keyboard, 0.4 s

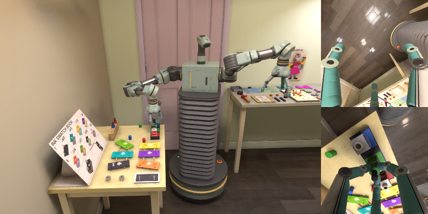R -70 699 1354, 0 100 0, 52 0 -86, 19, tips 0 -18 145, 17 4 145, -10 14 145. L 674 441 1217, 0 100 0, -97 0 25, 142, tips 0 82 147, 71 -41 147, -71 -41 147. Base. Camera 777, -1 39 92, 100 4 0

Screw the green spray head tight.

R> e5 x15 index -1 2 0 middle -1 -3 -1
